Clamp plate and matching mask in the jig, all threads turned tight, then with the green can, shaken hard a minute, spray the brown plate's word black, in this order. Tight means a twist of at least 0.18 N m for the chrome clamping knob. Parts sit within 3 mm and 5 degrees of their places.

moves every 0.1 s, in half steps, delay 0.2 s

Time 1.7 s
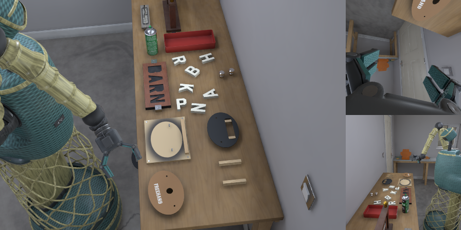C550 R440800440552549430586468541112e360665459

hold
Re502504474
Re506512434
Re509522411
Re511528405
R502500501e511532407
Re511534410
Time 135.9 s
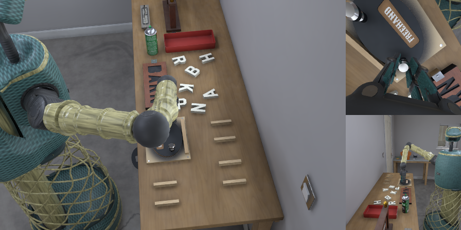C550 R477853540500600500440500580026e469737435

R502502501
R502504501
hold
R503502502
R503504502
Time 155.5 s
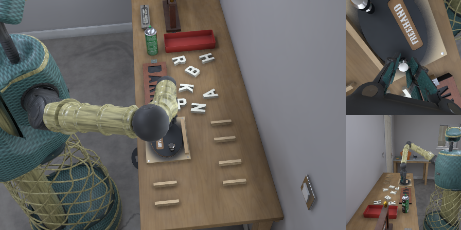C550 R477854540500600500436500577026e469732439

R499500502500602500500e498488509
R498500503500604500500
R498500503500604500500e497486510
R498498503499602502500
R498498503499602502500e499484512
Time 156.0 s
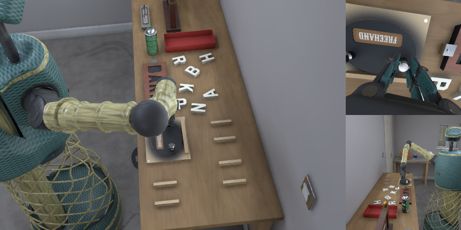C550 R477854539501600501527499596026e468728441

R498498503500602500500
R498498503500602500500e498480516
R499498504500604500500
R499498504499604502500e497480518
R499498504499602502500
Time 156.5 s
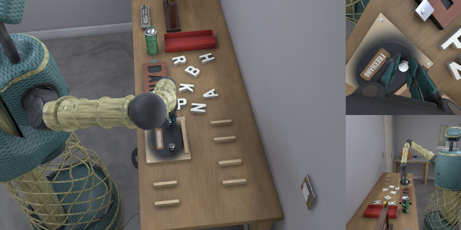C550 R477854539501600501594499533026e467723445

R500498503500602500500e495478519
R500498503500602500500
R500498503500602500500e494476524
R500498503500602500500
R500498503500604500500e492472527
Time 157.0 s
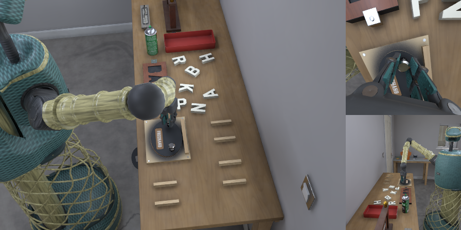C550 R476854539501600501581500442026e466717450

R500498503500606500500
R500498503500606500500e490470535
R500498503499606502500
R500498503499608502500e488466541
R500498503500608500500e484462546
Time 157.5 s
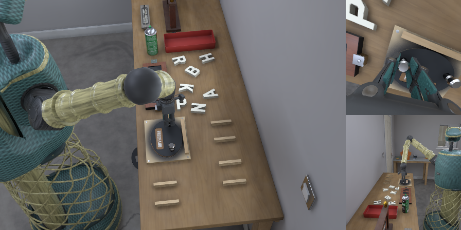C550 R476854540501600501497501400026e463708459

R500498503498608499500e483460555
R502498501498608499500
R502498501500600500500e478458561
R502498501500562500500
R502498501498522499500
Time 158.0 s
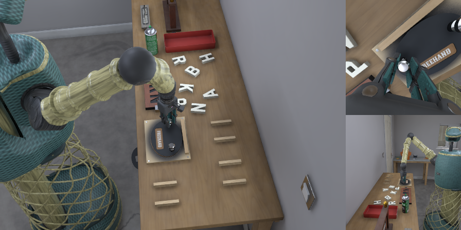C550 R476854540500600501414501449026e458698473

hold
hold
R499500502500500500500
hold
hold
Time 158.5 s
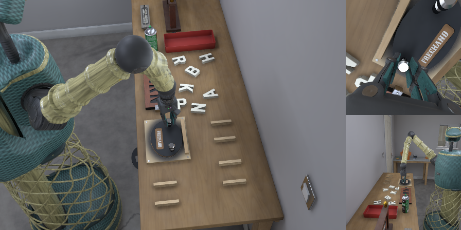C550 R476854540500600500406501467026e458696476

hold
R499500502500500500500
hold
hold
hold
R500500500500500500513
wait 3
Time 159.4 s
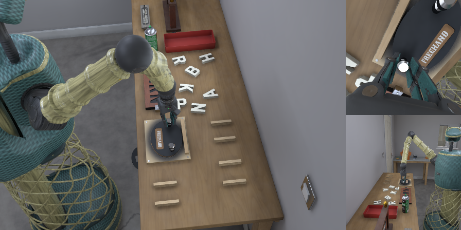C550 R476854540500600500406501467039e457696476

hold
R499498502500472500500
R499498502500430500500e517528452
R500498500500404500500e522542436
R501500498500394500500e521544438
R500500500500392500500e517542445
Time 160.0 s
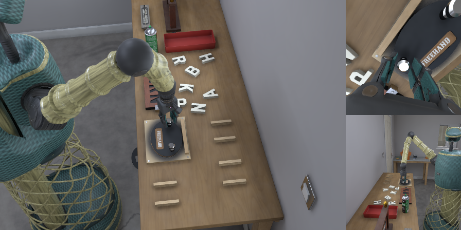C550 R476854540500600500422500438039e460701468

R498498503500392500500e515540451
R499500502500392500500e515538458
R500500500500392500500e512536461
R500500500500394500500
R499500502501396498500e509530469
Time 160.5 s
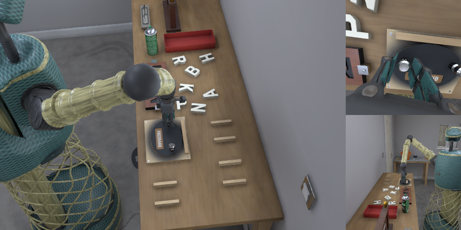C550 R477854540500600500512500401039e464712455

R499500502501396498500e509530469
R498500499500398500500e508528473
R499500502500398500500e506526476
R499500502500398500500
R499498502500398500500e505524481
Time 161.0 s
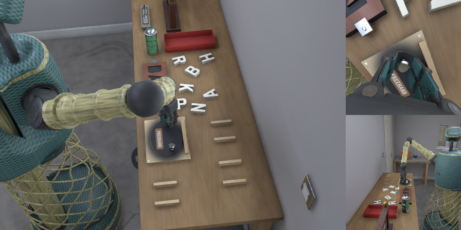C550 R477854540501600501589500454039e466720448

R500498500500398500500
R500500500501396498500e505522481
R499500502501396498500
R497500500500398500500e504520485
R499500502500398500500
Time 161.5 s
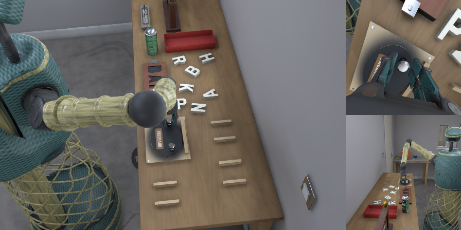C550 R477854540501600501588499547039e467725443

R500500500500398500500e504520485
R500500500500396500500
R499500502500396500500e504516488
R499498502501398498500
R500500500501398498500e501516488
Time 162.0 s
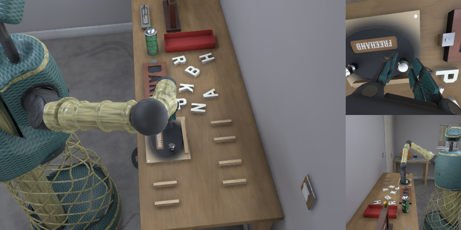C550 R477854540500600501511499599039e468730440

R500500500500398500500
R499500502500398500500e503514492
R499498502500424500500
R498498499500466500500
hold
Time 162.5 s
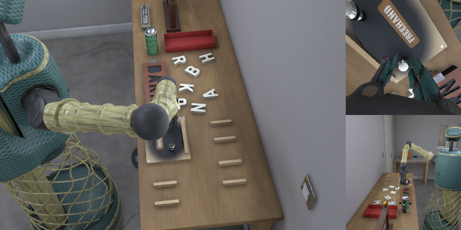C550 R477854540500600501427500568039e469733438

R499500502500500500461
hold
hold
hold
hold
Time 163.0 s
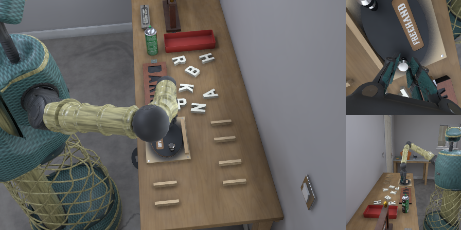C550 R477854540500600500421500562026e469733438

R499500502500526500500
R499500502500568500500e499496502
R499500502500596500500
R499500502500602500500e498488506
R499500502500602500500
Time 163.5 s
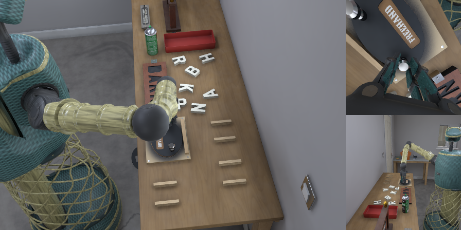C550 R477854540500600501454499589026e468732439

R498500503500602500500e498486509
R498500503499602502500
R498498503499602502500e499486512
R498498503500604500500
R498498503500604500500e497482513
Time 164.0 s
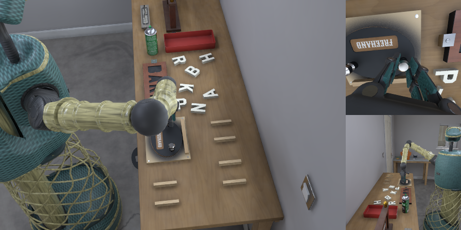C550 R477854539500600501546499589026e468728441

R498498503500602500500
R499498504500602500500e496482515
R499498504500602500500
R499498504500602500500e497480518
R499498504500602500500
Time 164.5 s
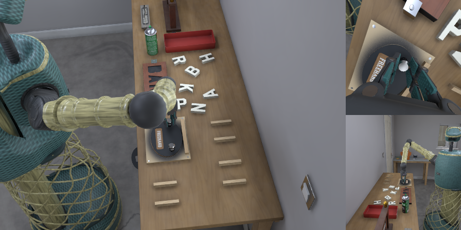C550 R476854539501600501599499512026e467723445

R500498503500602500500e495478519
R500498503499602502500
R500498503500602500500e494476524
R500498503500602500500
R500498503500604500500e492472527
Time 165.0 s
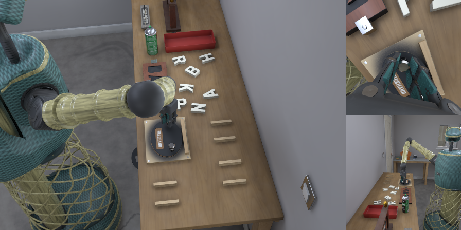C550 R476854539501600500567500426026e465717451

R500498503500606500500
R500498503500608500500e490468535
R500498503500608500500e489468537
R500498503500608500500e487464543
R500498503499608502500
